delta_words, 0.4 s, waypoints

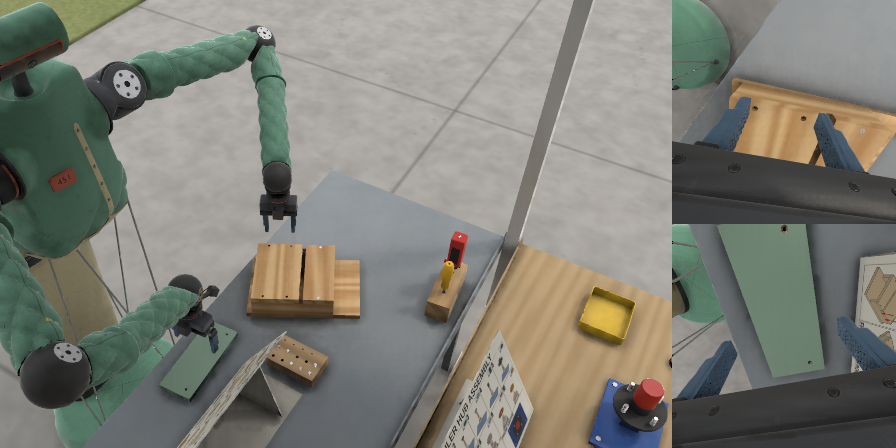R -355 1508 1049, 0 100 0, 90 0 -44, 110. L -148 1470 1443, 0 100 0, 100 0 -2, 70. Base. Camera 1612, 1 71 71, 100 -2 0

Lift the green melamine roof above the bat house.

R left 2 down 89 near 1 tipaway 0 L right 0 B500500500
